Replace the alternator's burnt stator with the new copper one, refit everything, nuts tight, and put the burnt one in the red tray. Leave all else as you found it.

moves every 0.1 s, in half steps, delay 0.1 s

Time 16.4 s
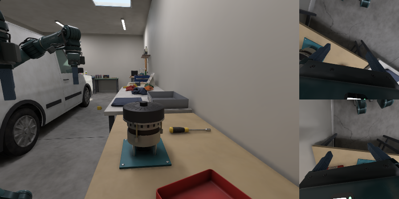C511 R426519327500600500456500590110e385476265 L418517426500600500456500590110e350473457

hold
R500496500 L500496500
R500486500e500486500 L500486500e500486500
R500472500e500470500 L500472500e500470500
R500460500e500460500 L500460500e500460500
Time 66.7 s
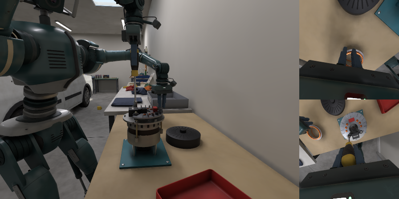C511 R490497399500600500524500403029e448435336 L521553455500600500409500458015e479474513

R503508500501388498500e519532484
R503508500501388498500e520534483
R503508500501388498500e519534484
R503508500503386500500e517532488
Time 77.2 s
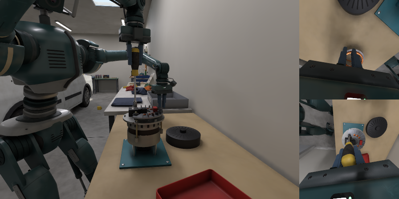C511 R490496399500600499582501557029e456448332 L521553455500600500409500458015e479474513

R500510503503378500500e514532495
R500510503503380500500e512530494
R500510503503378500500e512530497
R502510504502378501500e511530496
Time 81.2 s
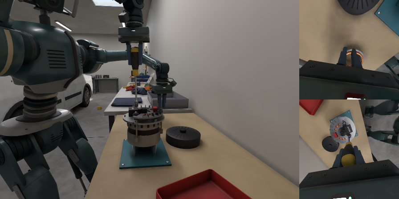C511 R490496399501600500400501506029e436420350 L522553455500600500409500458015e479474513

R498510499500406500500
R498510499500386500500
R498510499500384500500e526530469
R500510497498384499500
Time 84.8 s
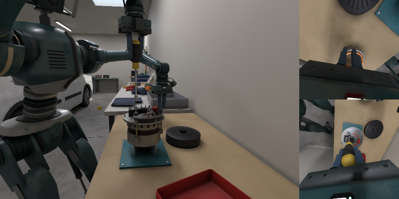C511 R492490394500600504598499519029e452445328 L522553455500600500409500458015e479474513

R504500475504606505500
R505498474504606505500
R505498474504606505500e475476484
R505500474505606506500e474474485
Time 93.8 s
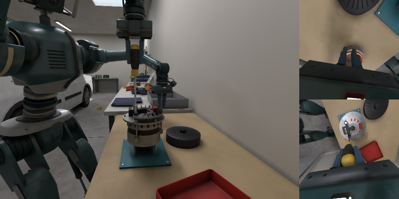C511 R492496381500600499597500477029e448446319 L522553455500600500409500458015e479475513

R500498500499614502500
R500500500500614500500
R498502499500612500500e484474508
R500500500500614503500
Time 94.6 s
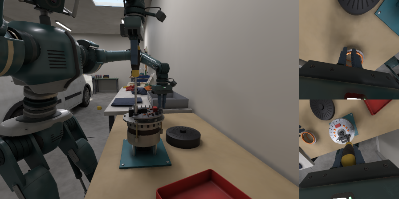C511 R492496381499600500476500403029e442434324 L522553455500600500409500458015e479474513

R500500500500612503500
R500500500500614503500e478468526
R500500500499612502500
R500498500499614502500
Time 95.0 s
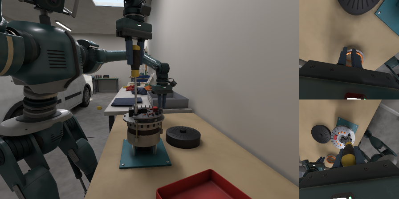C511 R492497381500600501412500453029e437428329 L522554455500600500409500458015e479475513

R500500500499604502500
R501506498500566500500
R500510500
R500512500
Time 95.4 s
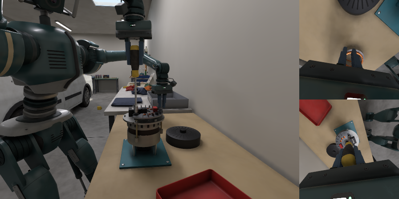C511 R492497380501600500401501512029e435424333 L521553455500600500409500458015e479474513

hold
hold
R501510498500450500500
R500510500501400498500
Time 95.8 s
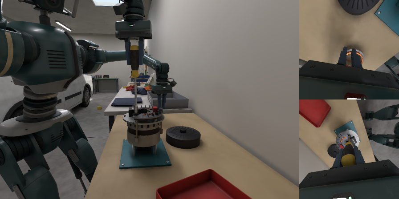C511 R492497381501600500401501489029e436425332 L521553455500600500409500458015e479475513

R501510498501380498500
R501510498500378500500e523534472
R501510498500378500500e521532476
R500510500501376498500
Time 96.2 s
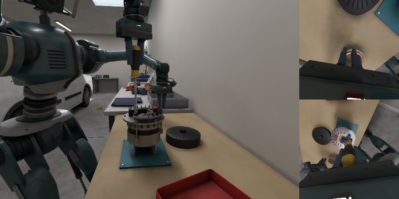C511 R492497381500600500445500417029e440432326 L522553455500600500409500458015e479474513

R500510500501378498500
R500510500501376498500
R501510498500378500500e519534482
R501510498500378500500e516532485
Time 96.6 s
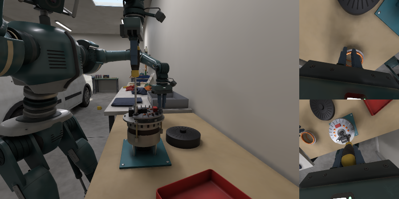C511 R492497381500600500519500402029e444438322 L522553455500600500409500458015e479474513

R501510498500378500500e516532485
R501510498500376500500e515532486
R501508498502378501500e515532486
R498502499500378500500e513530490
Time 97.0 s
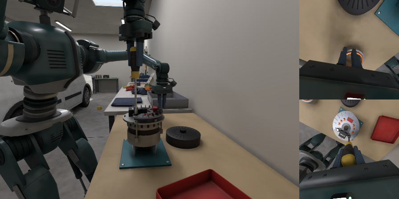C511 R492498381500600499589500454029e448445320 L522553455500600500409500458015e479474513

R497500500501380498500
R500500500500382500500
R500498500500382500500e512522497
R500498500500382500500
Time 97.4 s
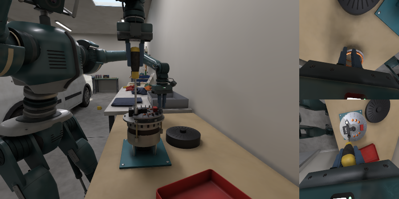C511 R492498381501600499587500550029e450450318 L522553455500600500409500458015e479474513

R500498500500382500500
R500500500500382500500e508520499
R500500500500384500500
R500500500500382500500
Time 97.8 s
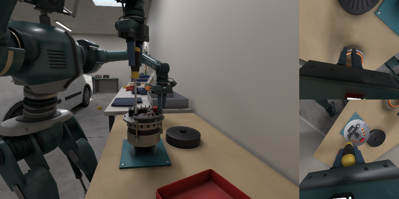C511 R492498381501600500518500598029e452455318 L522553455500600500409500458015e479475513

R500500500500382500500
R500498500500388500500e506516499
R500492500500428500500
R500484500500482500500
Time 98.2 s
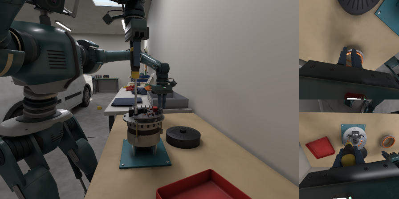C511 R492497381500600500457500590029e454459318 L522553455500600500409500458015e479475513

R499486502500542500500
R499494502500588500500
R500500500499610502500
R501500498499614502500e490476500
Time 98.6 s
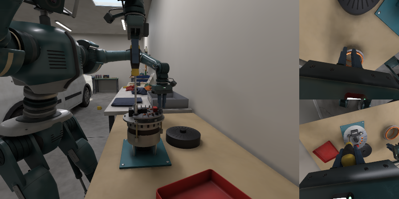C511 R492495381501600499508501600029e453456318 L522553455500600500409500458015e479475513

R500500500500610500500
R498500499500612500500
R498500499499612502500
R500498500499612502500e488474503
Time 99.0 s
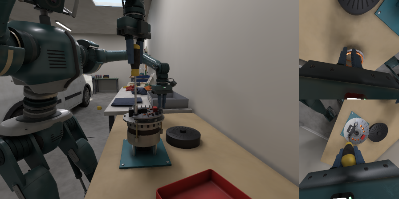C511 R492495381500600499579501562029e451451318 L522553455500600500409500458015e479474513

R500500500500614500500
R500500500500614500500
R500500500502612501500e486476505
R500500500502614501500
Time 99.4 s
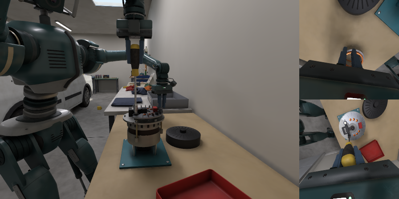C511 R492496381500600499598500482029e448446319 L522553455500600500409500458015e479474513

R500500500499612502500
R498500499499612502500
R500500500499612502500e484470511
R500500500500612500500
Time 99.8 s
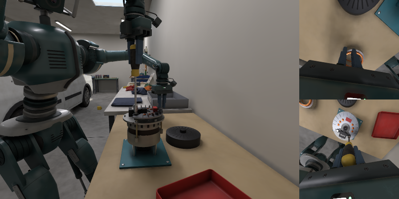C511 R492496381499600500552500415029e445440321 L522553455500600500409500458015e479474513

R500498500500612500500
R498500499500612503500
R500500500500614503500e482470517
R500500500499612502500
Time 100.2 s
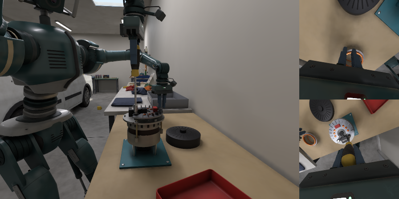C511 R492496381499600501472501404029e442434324 L522553455500600500409500458015e479474513

R500498500499612502500
R500500500499610502500
R500500500500612500500e478468526
R500500500502612501500
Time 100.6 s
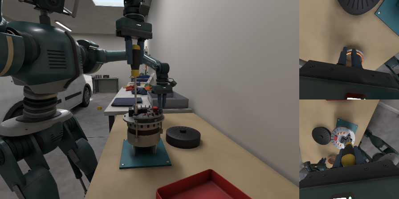C511 R492496381501600501406501466029e438428329 L522553455500600500409500458015e479475513

R500498500500612503500
R501500498500606503500
R501506498500566500500
R500510500500522500500
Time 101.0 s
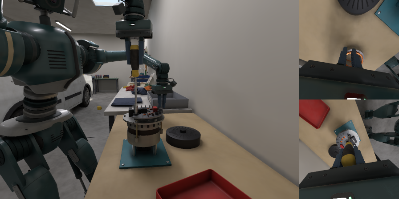C511 R492497380501600501403501526029e434423334 L522553455500600500409500458015e479475513

R500510500
hold
hold
hold
R497512500500452500500
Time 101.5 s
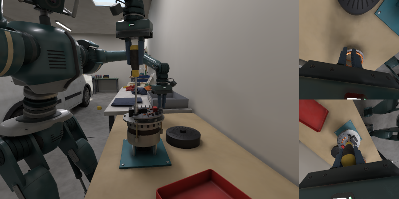C511 R492497380501600501404501527029e434423334 L521553455500600500409500458015e479475513

R497510500498406499500e518522473
R500510500500388500500e520528470
R501510498500386500500
R501510498501386498500
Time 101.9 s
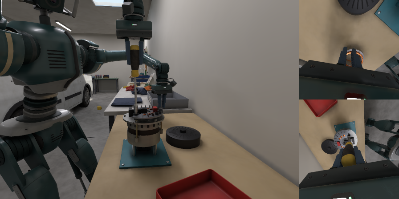C511 R492497381500600500411500454029e438428329 L521553455500600500409500458015e479475513

R501510498501386498500
R501510498501384498500
R503510500501386498500e518532479
R503510500501384498500e516530482
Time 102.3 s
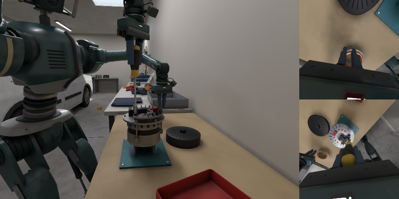C511 R492496381499600500464500407029e442435324 L521553455500600500409500458015e479474513

R502510501501386498500e517532480
R502510501502386497500e517534480
R500510500503384500500e516534482
R502510501503382500500e515534484
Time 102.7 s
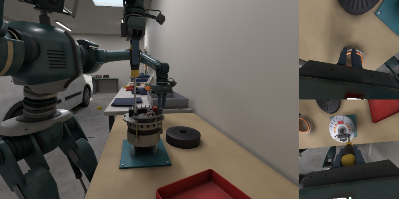C511 R492496381500600498553499415029e445440322 L521553455500600500409500458015e479474513

R502510501503384500500e516534485
R500510500503386500500e515532486
R500510500504384501500e514532488
R500510500503384502500e513532490
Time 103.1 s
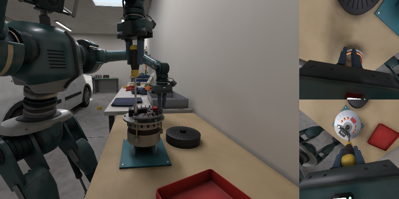C511 R492496381501600498596499473029e448446319 L522553455500600500409500458015e479474513

R499510502502384501500e513530492
R499510502502384501500
R500510500500386503500
R500510500500386503500
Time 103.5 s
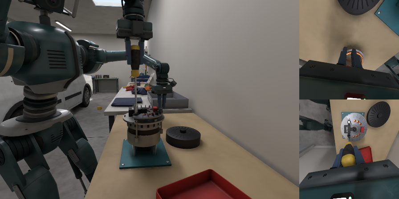C511 R492496381502600498579500562029e451451318 L521553455500600500409500458015e479474513

R500510500500386503500e511526496
R498510499500386503500e509524494
R498510499500384503500e509526494
R498510499500386503500e510526497
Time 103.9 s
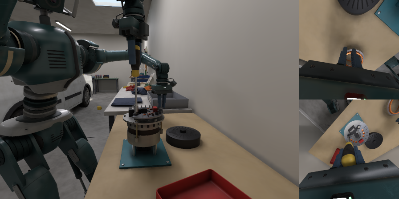C511 R492496381502600499508500600029e452455318 L522553455500600500409500458015e479474513

R500508500499392502500e508524499
R500502500499430502500
R500494497500480503500
R500492497500540503500
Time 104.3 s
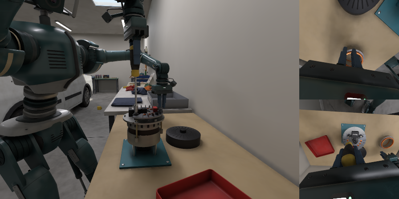C511 R492496381501600500460501592029e453458318 L522553455500600500409500458015e479475513

R501494498500588500500
R500498500500606500500
R498500499500612500500e490476500
R498500499499612502500
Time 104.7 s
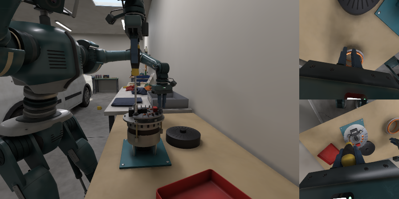C511 R492495381501600500531500595029e452454318 L522553455500600500409500458015e479474513

R500500500499612502500
R500500500500614500500
R500500500500612500500e488474503
R498500499502612501500
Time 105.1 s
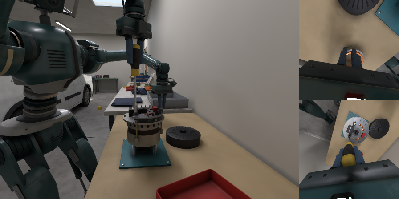C511 R492495381500600499587500550029e450449319 L522553455500600500409500458015e479474513

R500500500500612500500
R500500500499614502500
R500500500500614503500e486472509
R500500500500612500500
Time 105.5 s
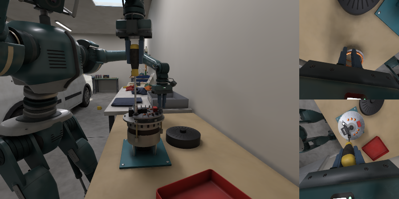C511 R492496381499600499595500469029e447444320 L522553455500600500409500458015e479474513

R500498500499612502500
R500500500499612502500
R501500498500612500500e484472511
R498500499500612500500
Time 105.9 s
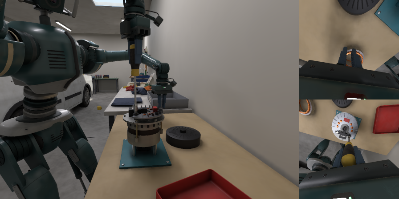C511 R492496381500600500531500405029e444438322 L522553455500600500409500458015e479474513

R498500499500612503500
R500500500500614503500e482470517
R503500500499614502500
R500500500499612502500
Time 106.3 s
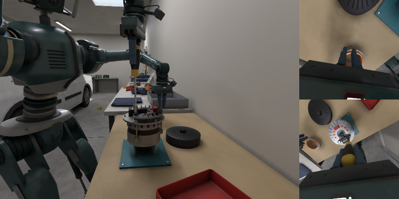C511 R492496381500600500450500413029e440432325 L522553455500600500409500458015e479474513

R498500499502614501500
R498500499502614501500e477466528
R500498500499612502500
R500498500499610502500
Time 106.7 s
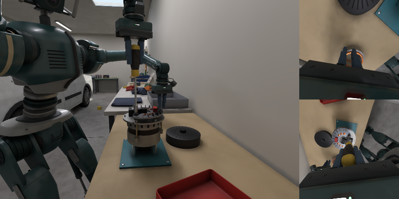C511 R492496381500600501402500479029e436425331 L522553455500600500409500458015e479475513

R501500498499606502500
R500506500502568501500
R500512500
hold
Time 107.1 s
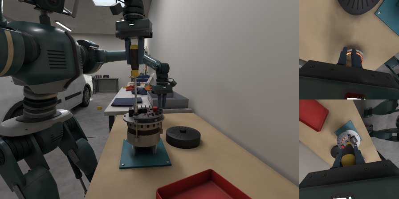C511 R492496380501600500404501529029e433422335 L522553455500600500409500458015e479474513

hold
R502512501500452500500
R500512503500406500500
R500512500501386498500
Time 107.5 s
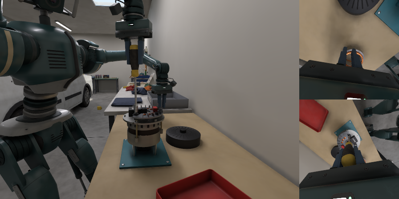C511 R492496381501600500400501508029e435424333 L521553455500600500409500458015e479475513

R501512498501384498500
R500512500501384498500e523532470
R500512500501382498500e522532474
R500512500501384498500e521534476
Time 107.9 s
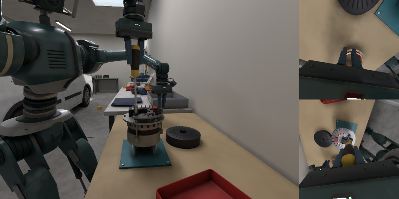C511 R492496381500600500427500432029e440430327 L521553455500600500409500458015e479474513

R501512498500384500500e521538476
R501512498502384501500e521538478
R501512498502384501500e520536480
R500512500503386500500e519534482
